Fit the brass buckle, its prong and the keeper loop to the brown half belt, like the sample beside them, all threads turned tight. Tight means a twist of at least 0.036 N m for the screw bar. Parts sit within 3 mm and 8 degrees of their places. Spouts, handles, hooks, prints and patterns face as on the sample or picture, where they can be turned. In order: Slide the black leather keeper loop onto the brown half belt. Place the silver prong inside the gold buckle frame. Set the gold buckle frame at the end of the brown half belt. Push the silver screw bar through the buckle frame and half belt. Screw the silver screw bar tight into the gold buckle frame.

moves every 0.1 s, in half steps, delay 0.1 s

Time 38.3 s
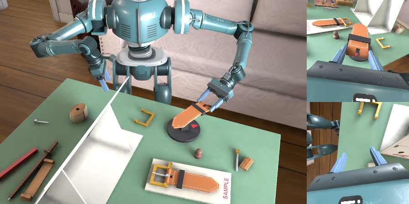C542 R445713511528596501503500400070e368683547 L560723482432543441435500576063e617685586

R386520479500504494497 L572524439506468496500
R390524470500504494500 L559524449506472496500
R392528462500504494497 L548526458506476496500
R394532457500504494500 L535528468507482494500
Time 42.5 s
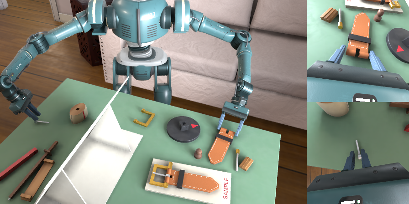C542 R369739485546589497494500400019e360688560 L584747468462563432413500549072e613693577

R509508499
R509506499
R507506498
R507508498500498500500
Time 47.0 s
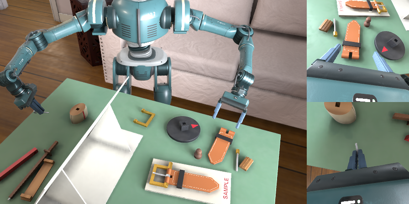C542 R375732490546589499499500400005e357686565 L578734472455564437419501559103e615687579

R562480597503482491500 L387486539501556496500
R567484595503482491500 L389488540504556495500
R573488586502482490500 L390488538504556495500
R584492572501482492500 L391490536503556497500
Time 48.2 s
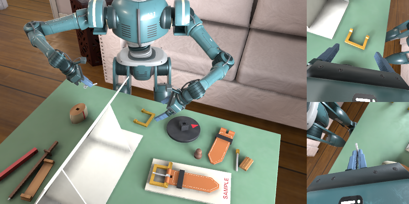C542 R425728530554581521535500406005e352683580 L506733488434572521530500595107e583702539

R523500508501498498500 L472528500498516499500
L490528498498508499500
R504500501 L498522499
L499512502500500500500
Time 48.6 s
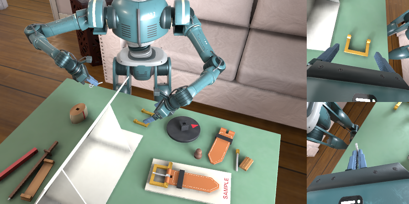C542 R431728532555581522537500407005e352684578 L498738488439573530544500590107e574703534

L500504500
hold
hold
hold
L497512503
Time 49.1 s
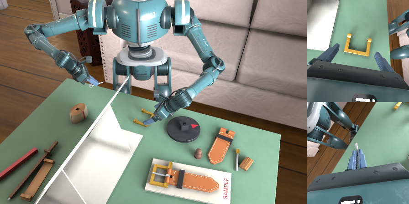C542 R431728532555581522537500407005e352684578 L498740488439573530544500590107e573704534

L492524504
L492530504
L495530502500502500500
L497524501
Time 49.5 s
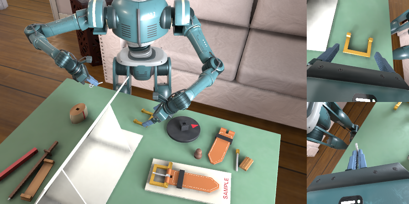C542 R431728532555581522537500407005e352684578 L497744489439573530544500590107e573706534

L499516502
hold
L500502500
L500500500500498500460
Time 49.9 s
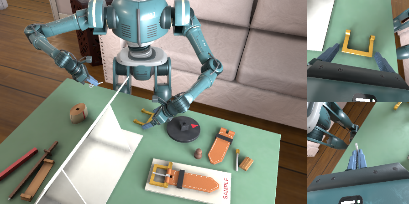C542 R431728532555581522537500407005e352684578 L497748489439573531545500589107e572707535

L500500500500500500460
L500500500500500500460
L499500497500500500460
L500500500500500500460
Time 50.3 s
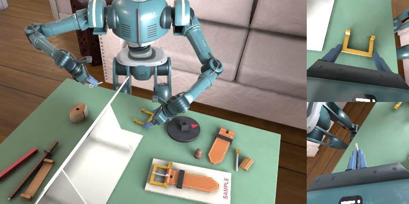C542 R431728532555581522537500407005e352684578 L497748489439573530545500590091e572707535

L500500500500500500490
L500500500500500500490
L500500500500500500490
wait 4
L500480500
L502458501500498500500
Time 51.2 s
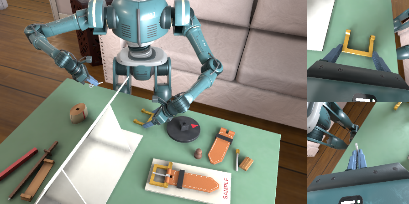C542 R431728532555581522537500407005e352684578 L497748489439573530544500590090e572707535

L510436502500496500500
L528428504502490501500
L562440506502472501500
L594464511500454500500
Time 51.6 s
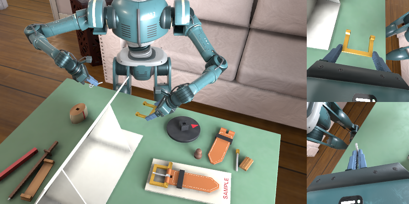C542 R430728532555581522537500407005e352684578 L501734489437573526538500592090e576703535

L614478514499446502500
L619482514501446503500
L619488508502448501500e589460599
L619494501500448500500
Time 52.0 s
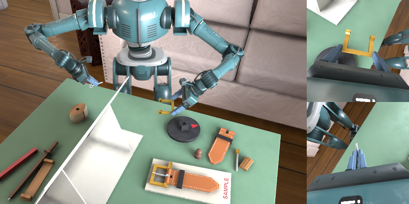C542 R431728532555581522537500407005e352684578 L526729492432573499499500600090e599699554

L621502491500446500500
R500500500 L622510481502444501500
L623516473500444500500
L626518472500444500500
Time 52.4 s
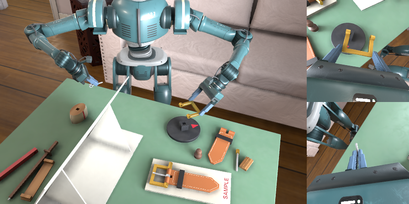C542 R431728532555581522537500407005e352684578 L552730490438573472458499591090e613689573

L625518474500444500500
L622518475500446500500
L613518478500450500500
L597516480500456500500
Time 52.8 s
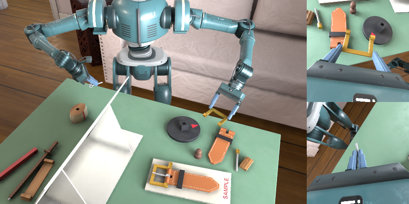C542 R431728532555581522537500407005e352684578 L579734484454573449425499566090e617681584

L565520486500470500500
L537528492501482498500
L516528497501490498500
L503522499
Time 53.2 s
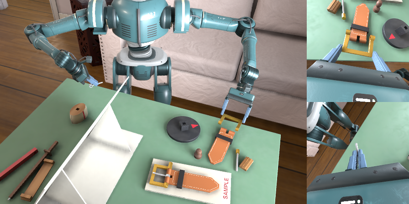C542 R431728532555581522537500407005e352684578 L592739481466573441413500549090e617679586

L497512501
hold
hold
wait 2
L500500500497500501500
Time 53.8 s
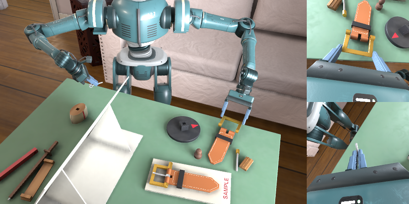C542 R431728532555581522537500407005e352684578 L592742482467574441413500549090e617680586

L500504500497498501500
L500506500
L500506500
L500508500
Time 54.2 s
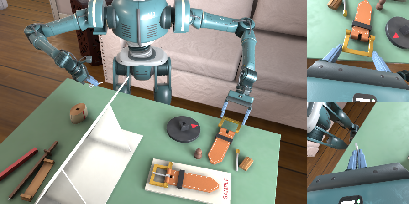C542 R431728532555581522537500407005e352684578 L592743482467573440412500548090e617680586

L500508500
L500506500
L500506500
L500508500
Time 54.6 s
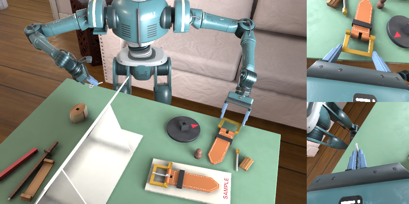C542 R431728532555581522537500407005e352684578 L592744482467573440412500548090e617681586

L500508500
L500508500
L499508502
L499506502
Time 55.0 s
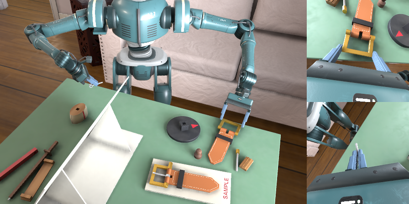C542 R431728532555581522537500407005e352684578 L592746481467573440412500548090e617682585

L500506500
L500508500
L500508500
L500500500
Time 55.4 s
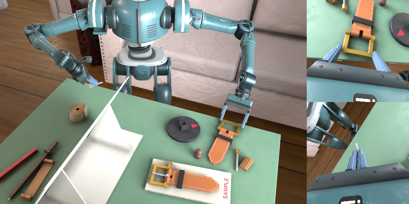C542 R430728532555581522537500407005e352684578 L592748481467573439412500548090e617682585

hold
hold
hold
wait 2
L497500501500500500510
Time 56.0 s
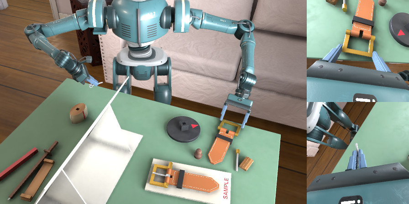C542 R431728532555581522537500407005e352684578 L592748481467573440412500548090e617682585

hold
L500500500
hold
L500498500
L500484500
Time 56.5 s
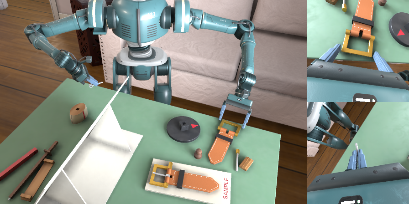C542 R431728532555581522537500407005e352684578 L592748482467573440412500548100e617682585

L501468496
L500464470500494500500
L498470437500488500460
L496480407499482502460
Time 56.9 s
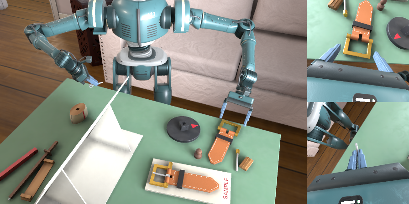C542 R431728532555581522537500407005e352684578 L592742479468573439411500546100e617682584

L498488390499478502460
L497492392500480500460
L497494403498482499460
L497496422498484499460
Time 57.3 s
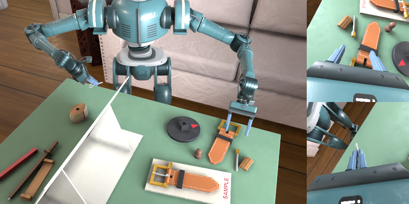C542 R431728532555581522537500407005e352684578 L591739457476572435406499533070e609693567

L498498442500488500466
L501502464500492500500
L500510483
L500508494499498497500
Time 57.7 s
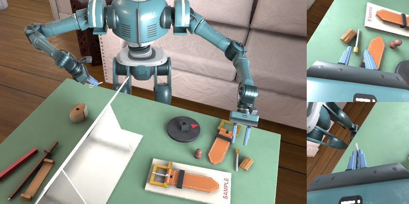C542 R430728532555581522537500407005e352684578 L591739444482572433403499525034e602696556

hold
L500500500
hold
hold
L501502498
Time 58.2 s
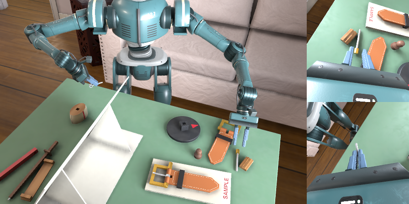C542 R431728532555581522537500407005e352684578 L591740443483572433403500524027e601697555

L500504496
L498506493499500502500
L498508493
L500508494
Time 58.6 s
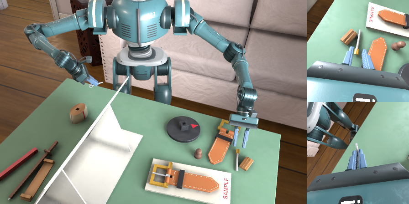C542 R431728532555581522537500407005e352684578 L591741442483572433403499524027e601697554

L500506494
L498506493
L498508493
L500508496
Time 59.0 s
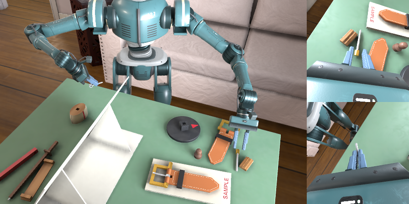C542 R431728532555581522537500407005e352684578 L591742441483572433403499524027e599698553

L501508498
L501510498
L501512498
L500510500
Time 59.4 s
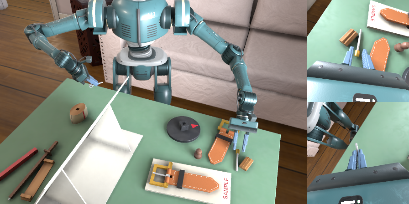C542 R431728532555581522537500407005e352684578 L591744440483572433403499524027e598699552

L500510500
L500510500
L498510499
L500510500
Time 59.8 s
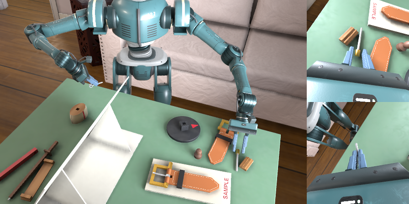C542 R431728532555581522537500407005e352684578 L591746440483572433403499524027e598699552

L500510500
L500510500
L500510500
L500500500
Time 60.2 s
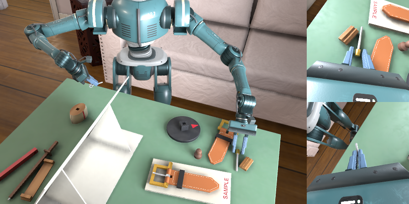C542 R430728532555581522537500407005e352684578 L591748440483571432403500524027e597700551

hold
hold
hold
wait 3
L500498500500500500473
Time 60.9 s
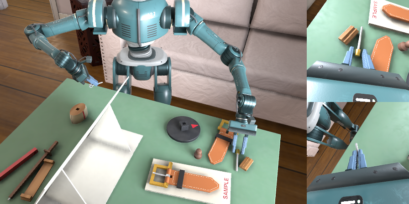C542 R431728532555581522537500407005e352684578 L591748440483572433403499524027e597700551

hold
hold
hold
hold
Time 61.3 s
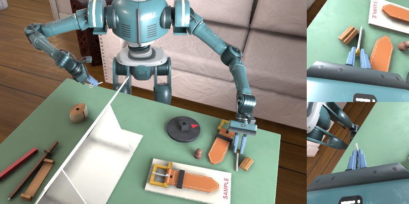C542 R431728532555581522537500407005e352684578 L591748440483572433403499524015e597700551

hold
L500486500
L499468502
L493454506498506499500
L485450512497514501500
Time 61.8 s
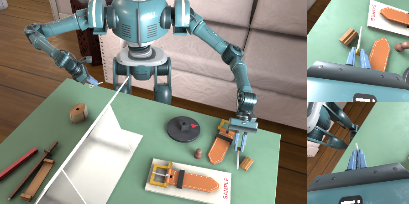C542 R431728532555581522537500407005e352684578 L590743440483572433403500524015e598699552

L477456521497524501500
L469468527497532501500
L469478525497530501500
L475484523497524501500
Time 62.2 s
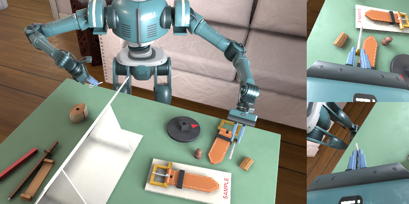C542 R431728532555581522537500407005e352684578 L585735445470570436409500542015e602696555

L483486517497518501500
L488490510498512499500
L494496504500506500500
hold
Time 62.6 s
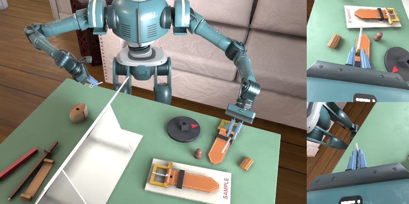C542 R431728532555581522537500407005e352684578 L581732448462569439415500553015e603696557

hold
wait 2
B501503500
B501506500
B501509500
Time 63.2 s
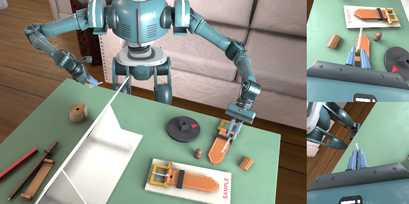C542 R431728532555581522537500407005e353684578 L582732448462569439415500553015e603696556

B502511499
B503514499
B504516499
B504519499
